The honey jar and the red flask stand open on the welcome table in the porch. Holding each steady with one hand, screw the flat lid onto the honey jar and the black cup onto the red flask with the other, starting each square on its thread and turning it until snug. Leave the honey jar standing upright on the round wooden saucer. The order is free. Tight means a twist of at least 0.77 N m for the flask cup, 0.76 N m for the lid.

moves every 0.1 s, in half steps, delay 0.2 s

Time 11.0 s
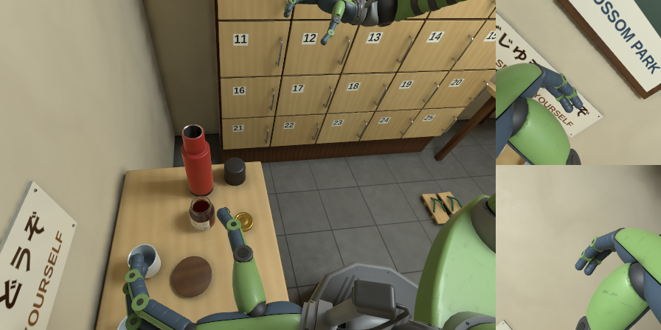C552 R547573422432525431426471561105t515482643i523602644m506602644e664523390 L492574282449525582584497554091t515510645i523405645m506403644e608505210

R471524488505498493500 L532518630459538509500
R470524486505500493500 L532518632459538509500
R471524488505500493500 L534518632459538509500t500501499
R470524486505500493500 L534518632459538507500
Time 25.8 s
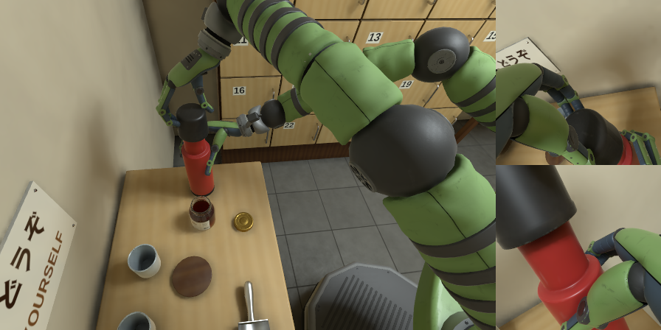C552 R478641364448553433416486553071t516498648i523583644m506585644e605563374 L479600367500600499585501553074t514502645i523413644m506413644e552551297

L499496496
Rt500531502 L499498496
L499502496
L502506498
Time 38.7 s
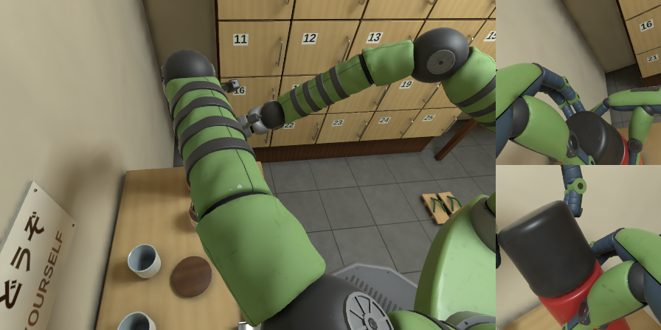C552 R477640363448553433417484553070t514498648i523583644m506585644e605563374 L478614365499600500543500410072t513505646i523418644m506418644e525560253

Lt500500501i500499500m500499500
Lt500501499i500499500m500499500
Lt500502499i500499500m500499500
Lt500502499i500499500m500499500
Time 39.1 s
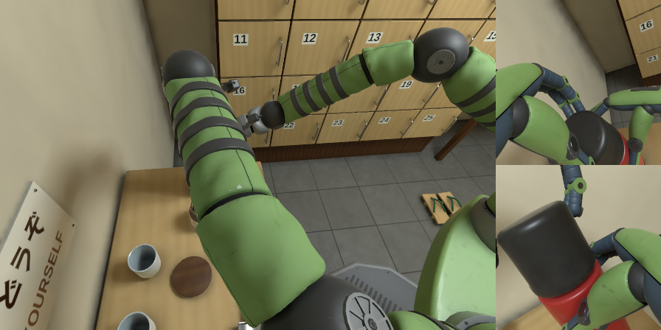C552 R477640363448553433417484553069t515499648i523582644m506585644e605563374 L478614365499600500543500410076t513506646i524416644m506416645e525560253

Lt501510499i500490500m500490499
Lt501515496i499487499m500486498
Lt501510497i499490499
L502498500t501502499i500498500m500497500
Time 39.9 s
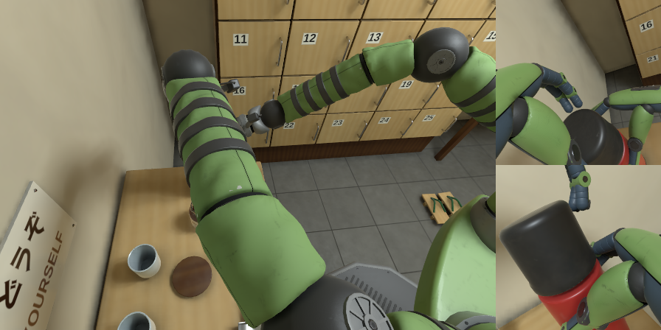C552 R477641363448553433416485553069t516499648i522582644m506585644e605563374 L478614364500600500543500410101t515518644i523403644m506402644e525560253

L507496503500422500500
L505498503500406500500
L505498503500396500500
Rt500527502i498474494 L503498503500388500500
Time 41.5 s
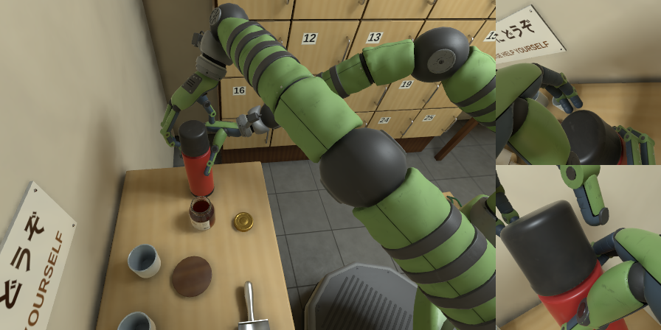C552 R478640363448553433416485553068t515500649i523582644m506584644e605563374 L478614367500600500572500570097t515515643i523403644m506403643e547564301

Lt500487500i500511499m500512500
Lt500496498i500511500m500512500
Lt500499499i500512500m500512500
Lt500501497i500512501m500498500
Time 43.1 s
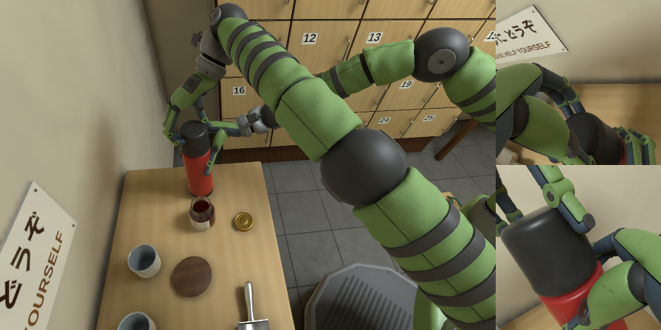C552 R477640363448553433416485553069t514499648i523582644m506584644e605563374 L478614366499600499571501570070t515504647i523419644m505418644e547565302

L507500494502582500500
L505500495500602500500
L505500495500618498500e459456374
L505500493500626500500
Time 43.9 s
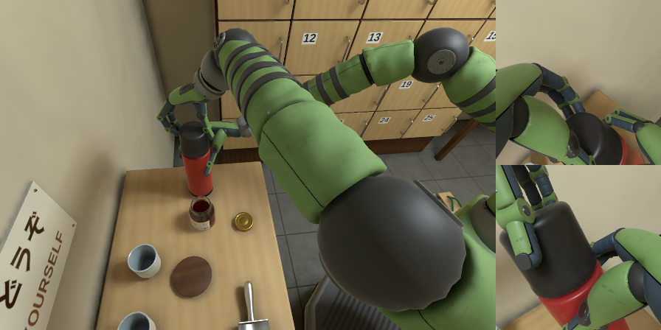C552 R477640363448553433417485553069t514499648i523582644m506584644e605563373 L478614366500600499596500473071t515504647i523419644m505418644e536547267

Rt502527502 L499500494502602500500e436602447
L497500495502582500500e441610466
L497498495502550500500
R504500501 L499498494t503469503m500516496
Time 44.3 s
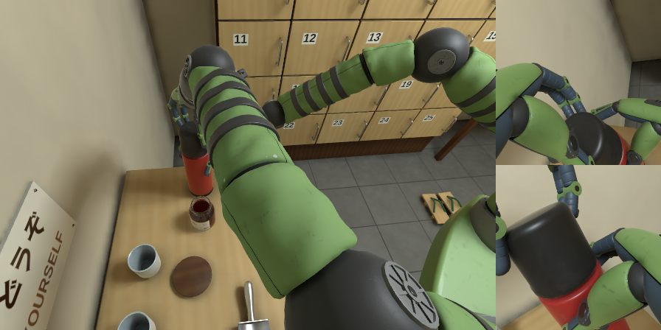C552 R477640363448553433417485553069t514499648i523582644m506585644e605563374 L478614365499600500562500421070t513503647i524419644m506417644e527555255

hold
hold
hold
Lt501485503i498514498m500508499
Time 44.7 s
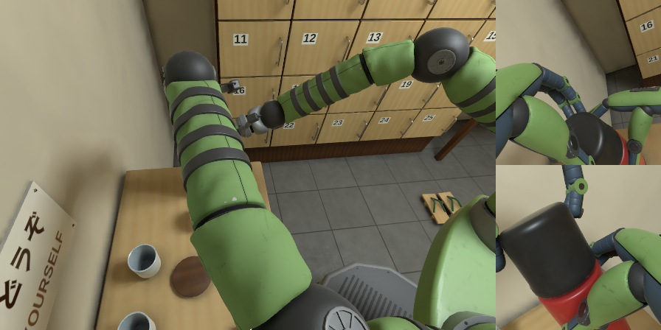C552 R477640363448553433416485553070t514498648i523582645m506584644e605563373 L478614365499600501543501410070t514503647i524419644m506418644e523565252

Lt499500500i500500501m500501500
Lt500501499i500499500m500499500
R502500502 Lt500501498i500499500m500498500
Lt500501499i500499500m500498500
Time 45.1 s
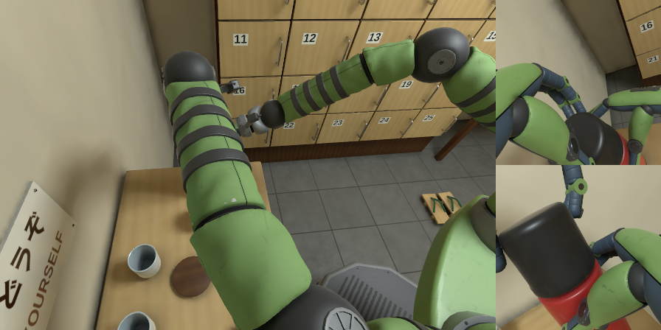C552 R477640363448553433416485553070t515498648i523582645m506584644e605563373 L478614365499600501543501410071t514504648i524418644m506417644e523565252

Li500498500m500498500
Lt501508499i499490499m500489499
Lt501515496i499485499m500487499
L502498500t501516495i499490499m500492499
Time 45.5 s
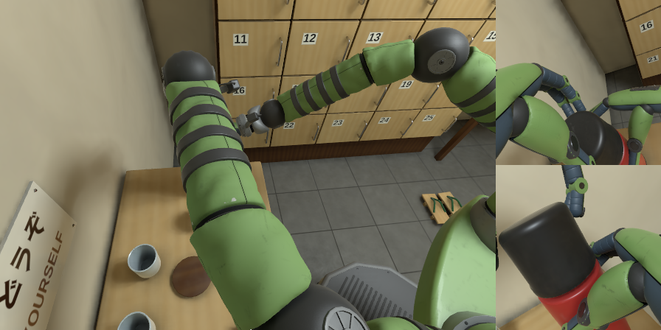C552 R477640363448553433416485553070t515498648i523582645m506584644e605563374 L478614365500600500543501410078t514507646i524415644m506414645e523565252

Lt500506498i499497500
L502498500500496500500t500498500i500502500m500501500
L504498499500488500500
L504498501500468500500t500496499
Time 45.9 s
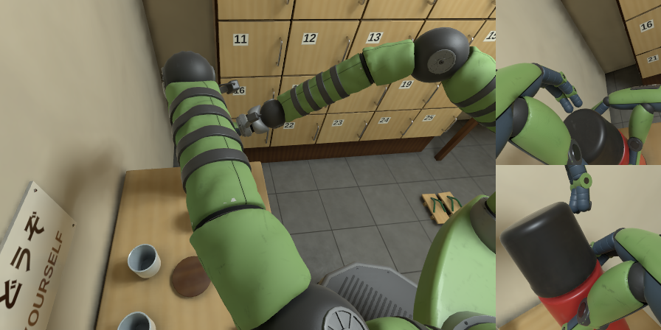C552 R477640364448553433416485553070t515498648i523582644m506584644e605563374 L478614365500600500543500410105t515522642i523402643m506403644e523565252

L507498503500442500500t500497499e532436523
L507496503500418500500
L507496503500402500500
L505496503500392500500
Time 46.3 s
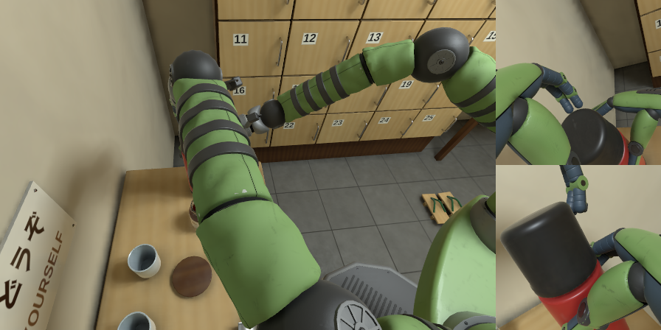C552 R477641363448553433416485553070t515498648i523582644m506584644e605563374 L478615365500600500557500418097t515516643i523404643m506403644e525560253

L503498505500384500500
L501496506498376500500
L503498505498372500500
L503498505498374500500
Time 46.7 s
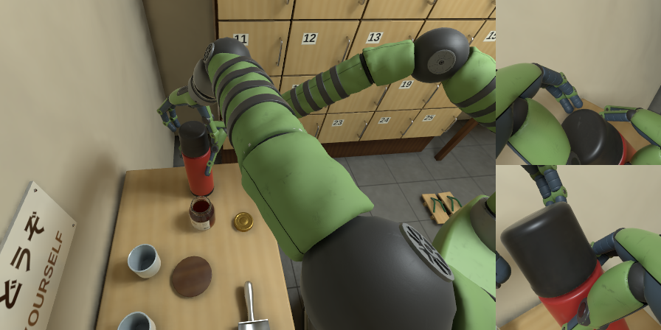C552 R477641363448553433416485553070t515498648i523582644m506584644e605563374 L478614365501600501594500466096t515515643i523404643m506403644e533550264

Rt502527502i498475494m500485497 L505500503498392502500
L505500503498430500500
L506500501498468500500
hold
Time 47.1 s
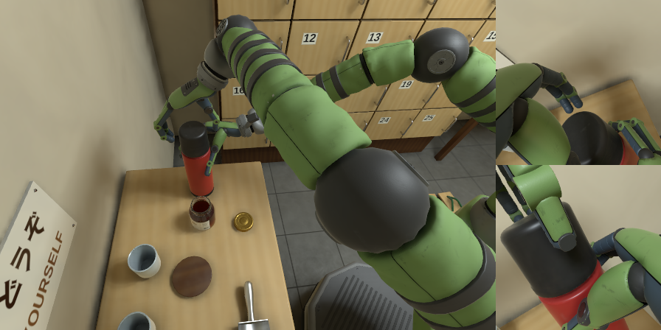C552 R477641363448553433416485553071t515497648i523582644m506584644e605563374 L478614366500600501592500538096t515515643i523404643m506403644e540555285

L503500497t500499503i500505500m500505500
Lt500490501i500511500m500510500
Lt500488501i500513500m500512500
Li500512500m500512500
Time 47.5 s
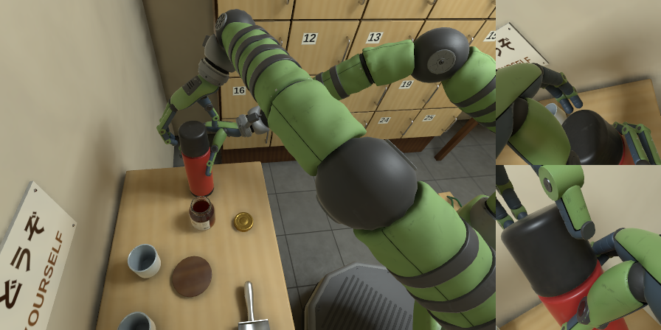C552 R477641363448553433416485553073t515496647i523582645m506585645e605563374 L478614366500600500586500551095t515515644i523405643m506405644e542557290

Li499500500m500512500
Lt500497497i499498500m500499500
R502500498 Lt500500501i499503500m500501500
Lt501486506i499515498m500508498
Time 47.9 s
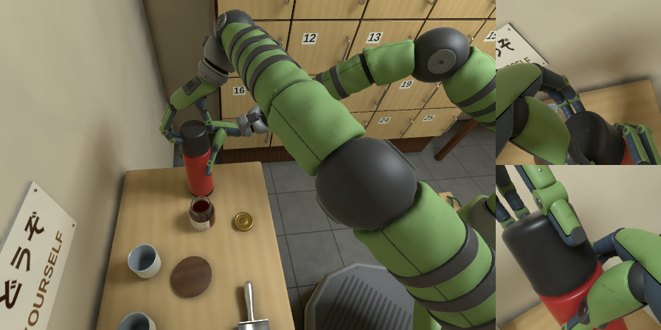C552 R478640363448553433416485553073t515496647i523582645m506585645e605563374 L478614366500600500586500551076t515508646i524416644m506418644e542558290

L502502500t501471506i499525496m500515496
L504500501t501463503i498526494m500515496
hold
Li498526494
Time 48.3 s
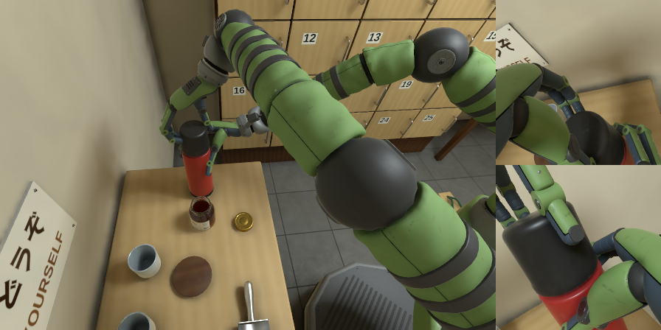C552 R477640363448553433416485553073t515496647i523582645m506585645e605563374 L478614366500600500586500551071t515504647i523418643m506419644e542558290

hold
Lt503466503
hold
hold
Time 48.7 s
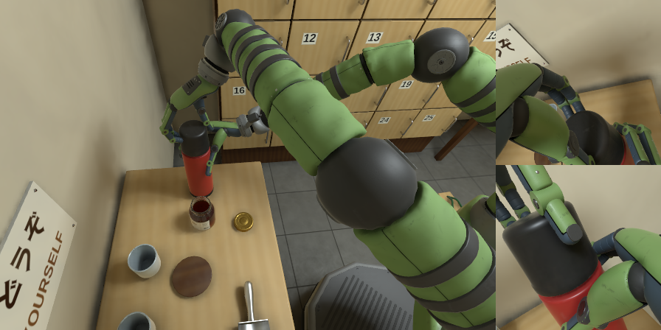C552 R477640363448553433416485553073t515495647i523582645m506585645e605563374 L478614366500600500586500551071t514504647i524418643m506418644e542558291

L504502499500514500500
L504502499500528500500
L503502497500546500500
L503502497500554500500
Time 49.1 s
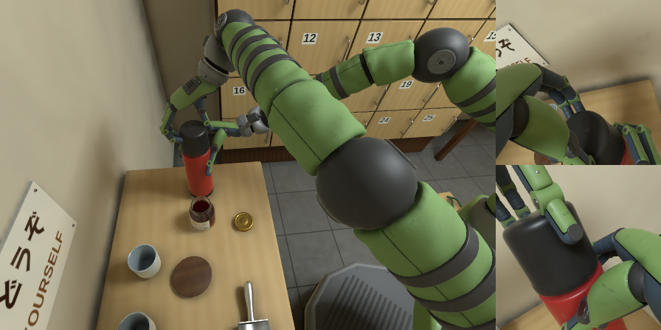C552 R477640363448553433416485553073t515496647i523582644m506585645e605563374 L478614366499600500587500550071t514504647i524418643m506418644e542557290

L503502497500560500500
L503502497500560500500
L503502497500562500500
L503500497500562500500
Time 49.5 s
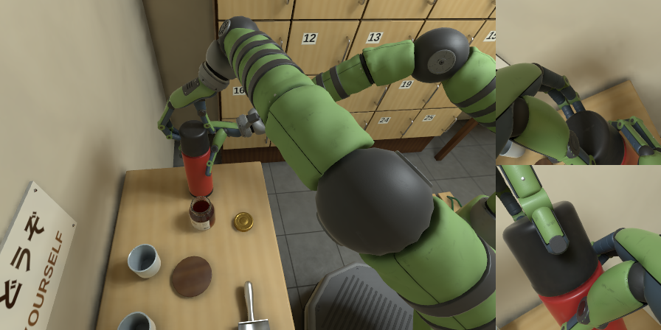C552 R477640363448553433417485553073t515495647i523582644m506585645e605563374 L478614366499600500597501523071t515504647i524418643m506419644e539552281

L503502497502564500500
L506500499502562500500t496466502
L506502499502552500500t493466502
R502498500500500500500 L502498500500494500500t490467502
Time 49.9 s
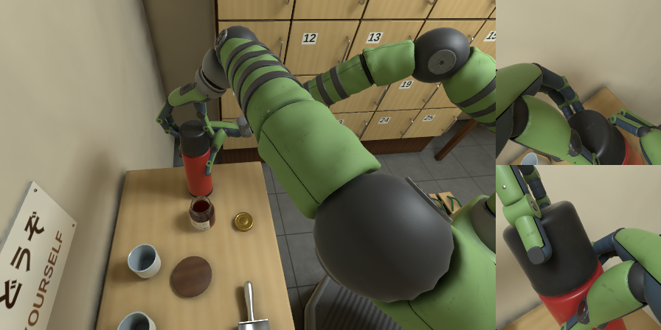C552 R477640363447553434417485554073t516495647i523582644m506585645e605563373 L478614365500600499599500488070t521503647i523417644m505419644e536549270

hold
Rt498530504 Lt489467503
hold
Lt497467503m501515496
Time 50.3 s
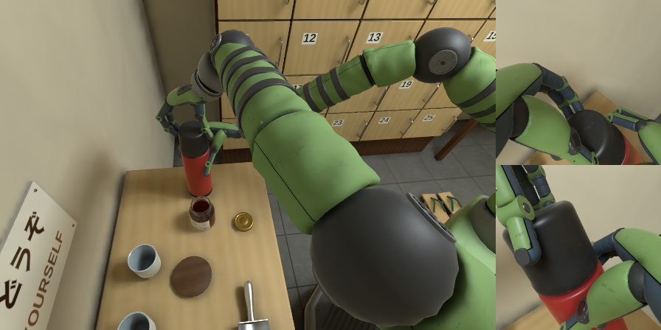C552 R477641363445553435419484556073t517495647i523582644m506585644e605563373 L478614365500600500598500482071t516503646i523417644m505418644e535549269

L504498499500506502500
L504498501500514500500
L504498499500522500500
L504498499500530500500
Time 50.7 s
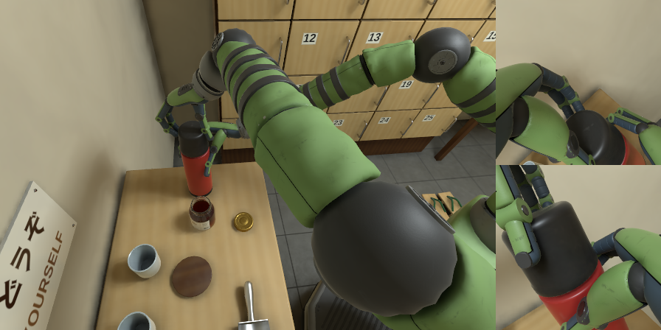C552 R477641363445553435418484556073t516495647i523582644m506585644e605563373 L477614365500600500599500484070t514502648i523417644m506418644e536549269

L504498499500532500500
L504498501502528500500
R502498500500500500500t498530504i498476495m501485497 L502498500500496500500t493468502i499528494
hold
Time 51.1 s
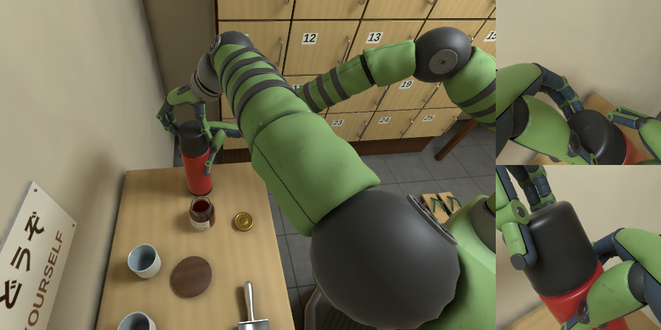C552 R477641364445553436419484556074t516494646i523582644m505585644e605562372 L477614365500600499596500473069t517502648i523417644m506419644e535549267

hold
Rt498527501i498475494m501484496 L504498499
hold
hold
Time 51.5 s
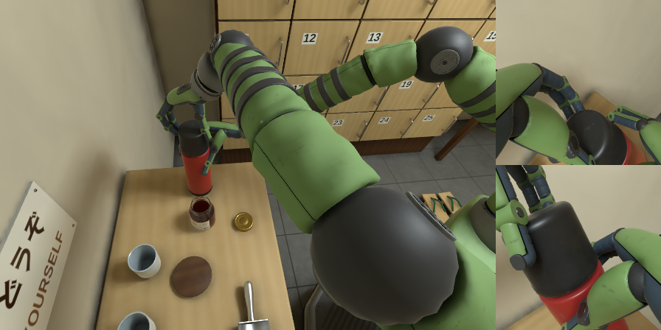C552 R476641364443553437420483558069t515499648i523582644m506585644e605562372 L477614365500600499597500476068t514501648i523417644m506419644e535549268

Rt499529504i498475495 L504498499500510500500
L504498499500516500500
L504498499500520500500
L504498499502520500500
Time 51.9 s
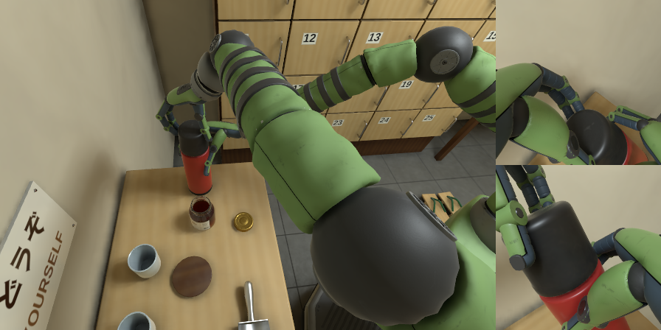C552 R476641364443553437420483558074t514495647i523582644m506586644e605562372 L477614365499600499597500476068t514501648i523417644m506419644e535549268

hold
hold
Lt493469501
hold
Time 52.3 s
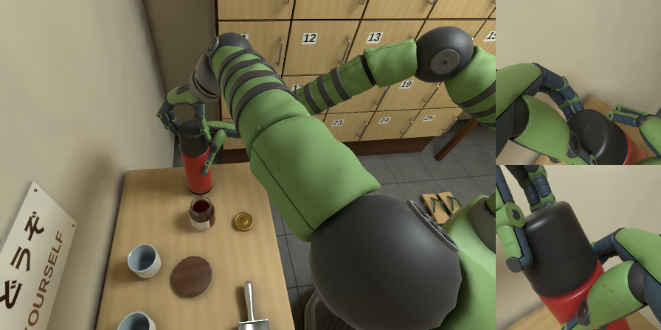C552 R476641364443553438421483558069t515499648i522582644m506585644e605562371 L477614365499600499595500469068t516501648i523417644m506419644e534549265

hold
Lt495477502i499520496m500510497
Lt498493502i500506500m500503500
Rt497526502 Lt500499502i500499500m500499500
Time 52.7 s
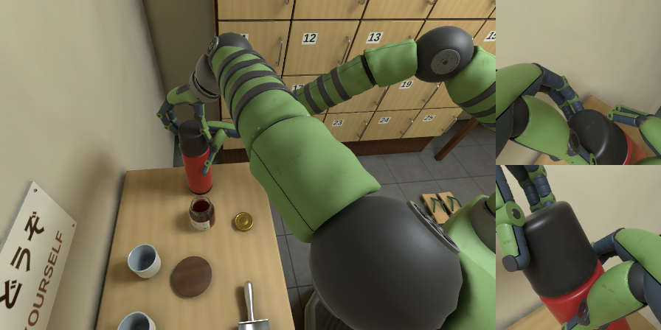C552 R476641364443553438421483559069t515499648i522582644m506585644e605561371 L477614365499600499595500468070t516503647i523417644m506419644e534549265

Lt500497499m501499500
Lt500501498i500499500m501498500
Lt500502498i500498500m500497500
Lt500503500i501492500m500492499
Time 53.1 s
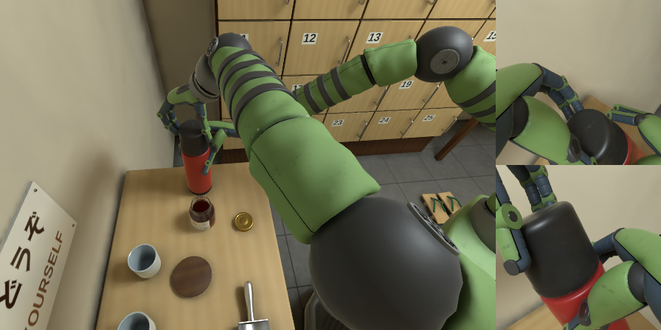C552 R476640364444553437420484558069t513500648i523582644m506585644e605562372 L477614365499600499594500467073t517504648i522415644m505418644e534549265

Rt502525502 Lt499509499i501488500m500485499
Lt498516495i501492499m501489499
Lt499513496i500497500m501495500
Rt501517502i498482497m500488498 Lt499504499
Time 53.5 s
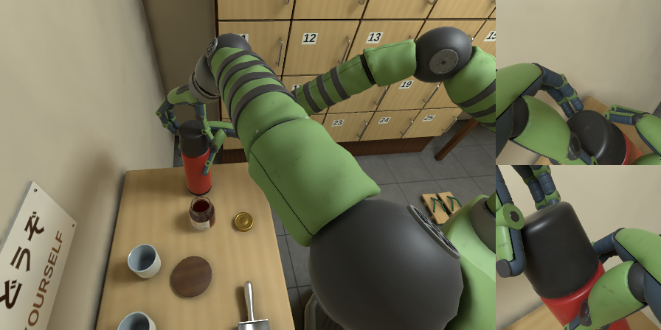C552 R476640364445553436419484556069t512500648i523582645m507585644e605562372 L477614365500600499594500466084t516509645i523409644m505411644e534549265

Rt500505501i499495500m500496500 L502494500m500501500
Rt500499499i500501500m500501500 L502488500t500496500i500501500
Rt499497497i500501500m500501500 L502476500t500495499
Rt499498498i500501500m500502500 L504464499t500499500i500497500m500497500
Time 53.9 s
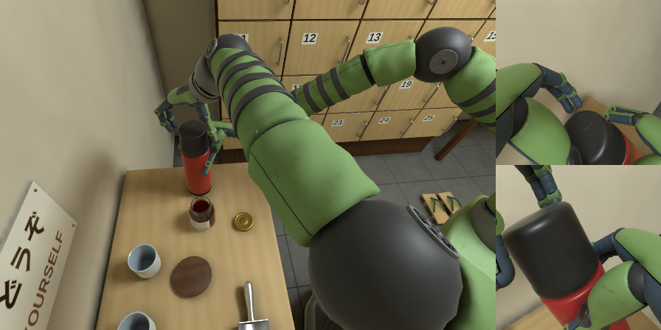C552 R476640364445553436419484556068t513500649i523582645m507586645e605562372 L477614365500600499594500465102t515520643i523403644m506403644e534549265

R504498499t500500499i500500499m500501500 L503452497t500502500i500496500m500496500
R504496501t501497500i499505499m500506499 L505444493502500500500
R507492505t502486498i499515499m500513499 L506446480508496500500
R510488510t502481496i499516499m500512499 L508454465516494500500
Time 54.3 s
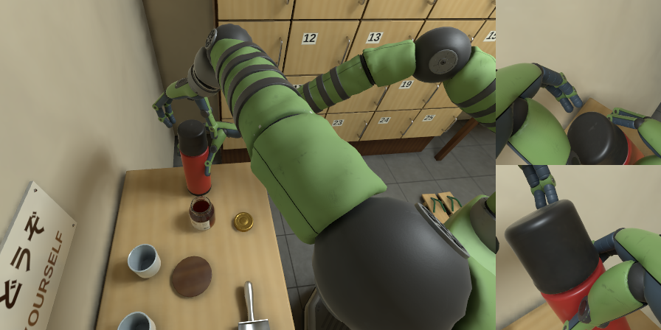C552 R477641364445553436419484556080t512494646i524588645m507590645e605562372 L477609365500600499594500465102t515518643i523401644m506401644e535547265

R519480518t501487497i500512498m500505499 L512468444529490502500
R525472527t501496499i500501500m500499500 L516480427539488501500
R535464537i500497500 L518492410548484501500
R543462544t500503500i500496501 L523500404551482500500
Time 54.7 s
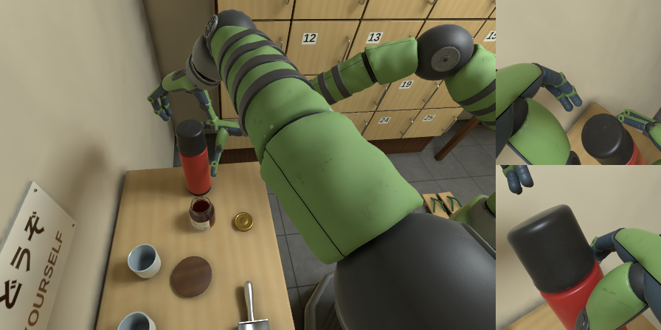C552 R478639365445553436419484556111t515478643i523604643m507603644e606561373 L478601361499600508595503468104t515519643i523400644m506400643e537542256

R551466554498500500500 L524514406549484499500
R562476564497502503500t500502499 L523530413547484499500e546462403
R576490573495502503500 L519554422541486499500e528484424
R586504571493504504500t500502500i500497500m500497500 L517574432536488498500e498516429
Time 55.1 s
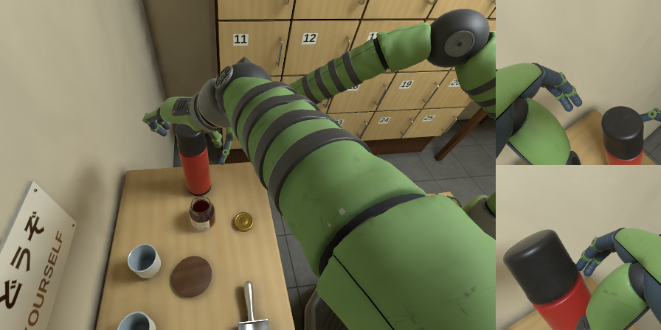C552 R484633372445553436419484556105t515481643i523601644m507601644e611555377 L481600346496593536597512480104t515519643i523400644m506400643e544530233

R593522555491504504500t500504503i500492500m500495500 L517592439533490499500e469548429
R593540528489506505500t500506500i501496500 L516604445531490499500e445582420
R589556486489506507500t500503502i501496500m500495500 L515606447531490499500e433608415
R583566452489506507500t500505499i501500500m499500500 L513606450531492499500e430632411
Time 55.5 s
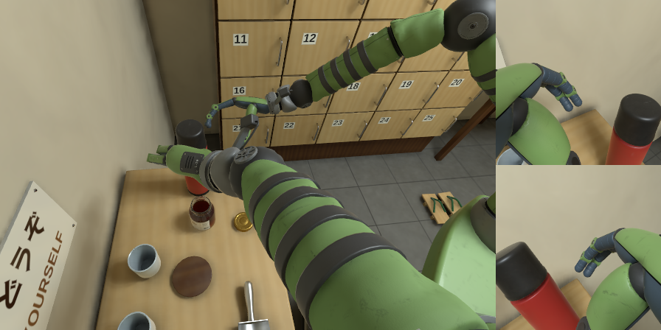C552 R496633383442550435420484559102t515482643i523599644m507599644e619551385 L483609336493584554598515489104t515519643i523400644m506400643e546531219

R579576424491504506500t500510503i499493500m500497500 L513606450529492502500e436648410
R576582411491504504500t500502499i500498500m500497500 L513606448529490502500e446662410
R575582405491504504500t500506500i499496500 L513606450529490502500e459674413
R572580403489506505500t500517502i499489499m500493499 L514604454529490502500e474678416
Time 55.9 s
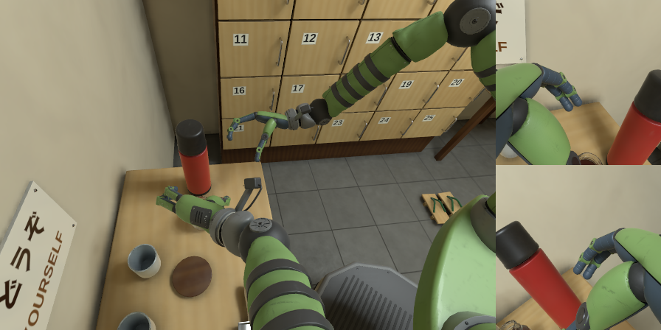C552 R512644379438543435424485563089t515489645i523593644m506595644e622551388 L485630326490572569599515498104t515519643i523400644m506400643e535551204

R565580407491506504500t500500499i500498500m500499500 L512600464527492500500e486672438
R551574410491504504500t500506501i500496500m500496500 L508590480521494501500e493656459
R529562420493502504500t500490496i501507500m500503500 L503574503515496501500e491626486
R509550430495502503500 L500558518511496502500e487592505
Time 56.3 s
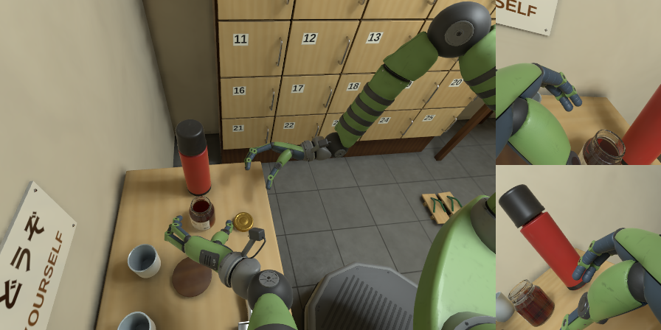C552 R524658362434538435426487566071t515500647i522584644m506589643e616557387 L487648319485559579599515507104t515519643i523400644m506400643e530581190

R491536445m500503500 L497540530e483560522
R483522461i500502500 L497526530e483534524
R484510477 L499512521500500500500e486516520
Le494508512
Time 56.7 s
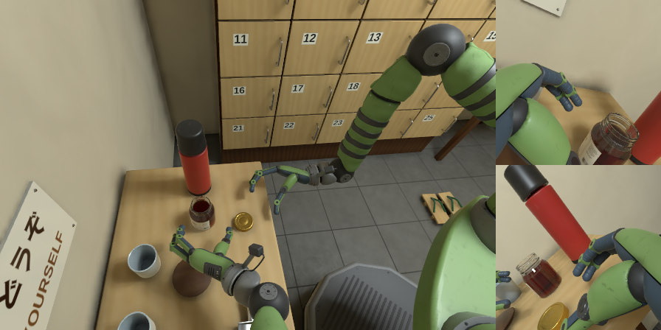C552 R527668349433534435428488568085t515491643i523590644m506591643e610567384 L487659321483552583598515510104t515519643i523400644m506400643e528599189

L502498502
hold
hold
hold
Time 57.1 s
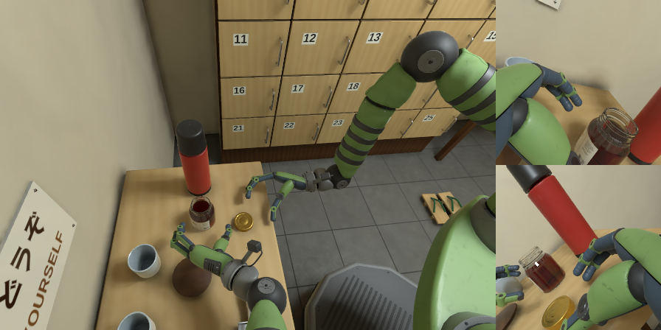C552 R524670346433534434428488568085t515491643i523591644m506591644e608568382 L486661323483552584598515511104t515519643i523400644m506400643e526601191

hold
L502498502
hold
L503498503
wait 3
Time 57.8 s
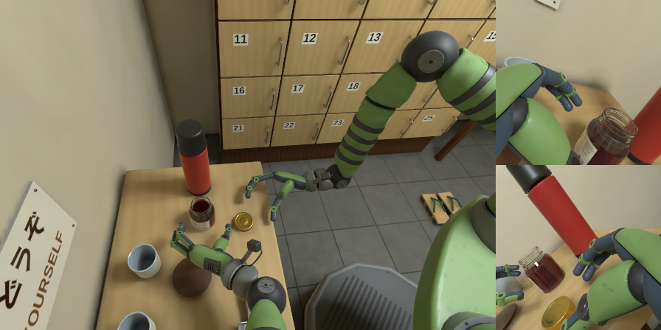C552 R524669346433534434428488568085t515491643i523591644m506591644e608568382 L486661324483552583598515510104t515519643i523400644m506400643e526601191

R497500497t500503501i500496500m500497500 L501500506t500497500i500503500m500504500
R491502490t500505501i500497500m500498500 L501506514t500496501m500502500
R481508480500502502500t500516504i499489499m500494499 L498514527t500484503i499511500m500506500
R473512473500504502500t500502500i500496500m500496500 L496522538498498500500t500499500i500501500m500501500
R466514467t500506501i500495500m500496500 L494526546t500489501i500507500m500505500
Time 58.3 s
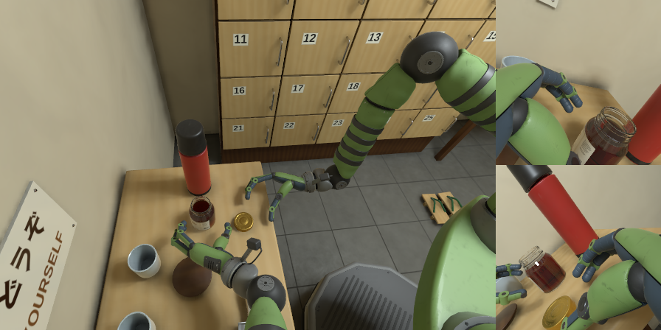C552 R523670345433534435428488568079t515495644i523588644m506589643e607569382 L486662325483552583598515510098t515515644i523403644m506402643e526601192

R463514465500504500500t500496499i500502501 L495528550t500506498i500496500m500499500
R468514468 L494528546500498500500i500497500e484542547
R473512473i500502500 L495526540
R481508482 L497518533t500502498
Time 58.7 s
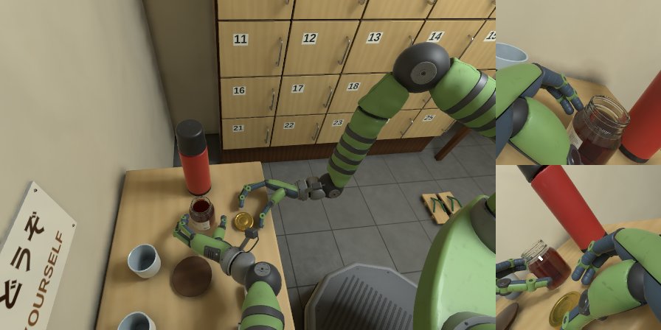C552 R517673340431534436429487570069t515499645i523583644m506584643e603572378 L485667333483553583598515511092t515513646i523406644m506405643e523606200

R487504487 L498512525
R494502493
L499502506
hold
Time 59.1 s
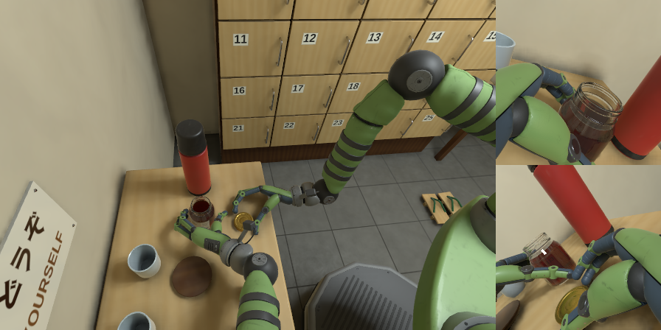C552 R513674337431534436429487570072t515497645i523584644m506584643e601575374 L484670338482553583598515512097t515516643i523404644m506404643e521611206

Lt500499500i500502499m500503500
Rt499500499 Lt500493501i500508500m500508500
Lt500487501i500512500m500512500
Rt498500499 Li500512500m500512500
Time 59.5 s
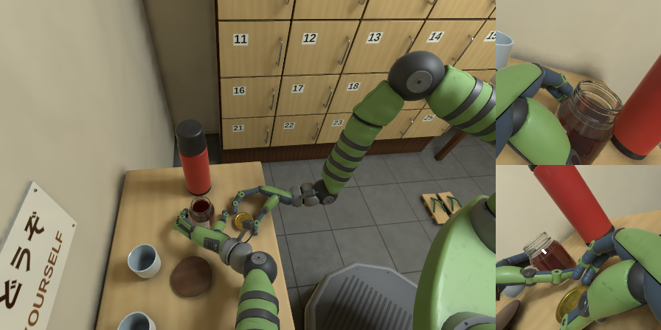C552 R513674337431534436429488570072t516497645i523584644m506584643e601575374 L484671339482553583598515512096t515515644i523405644m506404643e521612207

R502498500 Li500512500m500512500
Rt498498499 Li500498500m500498500
Lt501503499i500500499m500500499
Rt498497499 Lt501488505i499510498m500506498
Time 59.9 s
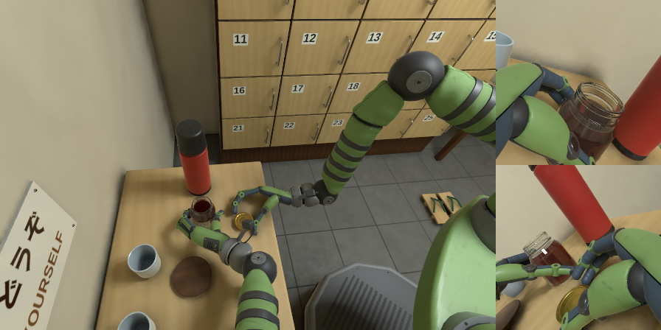C552 R513674336431534436429488570071t516499645i523584644m506584643e601575374 L484670339482553583598515512077t514509644i523418644m506417644e521612207

Lt501474506i499522496m500513497
Rt498497499 Lt501462505i498526495m499515497
hold
Li498525494m500515497
